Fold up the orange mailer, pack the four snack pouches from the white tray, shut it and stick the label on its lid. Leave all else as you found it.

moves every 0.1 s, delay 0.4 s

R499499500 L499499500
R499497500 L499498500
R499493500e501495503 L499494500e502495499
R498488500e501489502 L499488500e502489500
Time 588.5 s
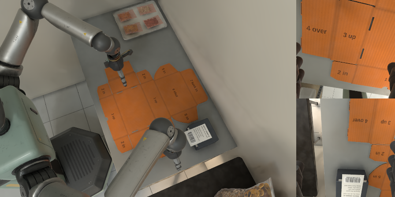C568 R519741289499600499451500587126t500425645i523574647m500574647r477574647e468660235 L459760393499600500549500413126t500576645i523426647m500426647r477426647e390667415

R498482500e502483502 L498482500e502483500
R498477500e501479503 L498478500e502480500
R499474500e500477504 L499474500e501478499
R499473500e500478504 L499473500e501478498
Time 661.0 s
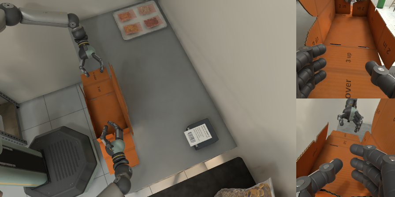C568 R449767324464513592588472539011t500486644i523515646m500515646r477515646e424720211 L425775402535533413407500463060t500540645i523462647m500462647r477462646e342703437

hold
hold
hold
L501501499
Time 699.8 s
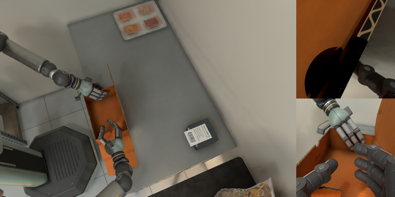C568 R447767324460510591588478542024t500479644i523521646m500521646r477520646e425721213 L440780373578563495473540587004t500517643i523500644m500496647r477490648e317729419

L502500498515498504500
L501503499514498503500t500471485i500512494r500523485
L501504500512498502500
L501505500512499501500i500514492m500513493
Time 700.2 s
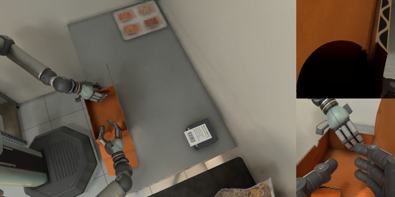C568 R447767324460510591588478542025t500479644i523521646m500521646r477520646e425721213 L441779372573568510471516594003t500517644i523498644m500496646r477495646e323732416

L501509501510499501500
L500512502507500500500t500476489i500511494m500509495r500514491
L499511503504500499500t500491497i500504499m500503499r500504498
L499511503501500499500t500499500i500500501m500499501r500498501
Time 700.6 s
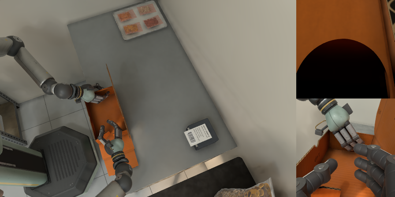C568 R447767324460511591588477542025t500478644i523521646m500521646r477520646e425721213 L441780371568570524470496595003t500519644i523497645m500497646r477499644e336732415

L499511503t500501500i500500501
L499509504499501498500i500499500m500499500r500497501
L499509504m500498500
Lt500501499i500496500m500496500r500496500
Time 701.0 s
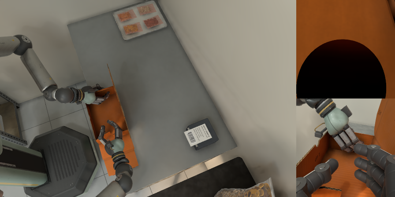C568 R448767324460510591588477542023t500480644i523521646m500521646r477520646e425721213 L441781371566568531469488594004t500520644i523496644m500498645r477501642e345729415

Lt500502499i500495500m500496500r500496500
Lt500502499i500494501
Li500493501m500498500
Li500493502
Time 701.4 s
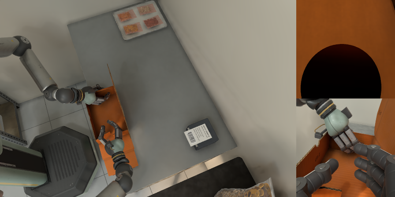C568 R448767324460510591588478542023t500480644i523521646m500521646r477520646e425721213 L441782371566569530469489594008t500523645i523496644m500497646r477498643e343731414

Lt500499500i500493503
L500510505t500498500
L500512505t500497500i500493504
L500513505t500497500
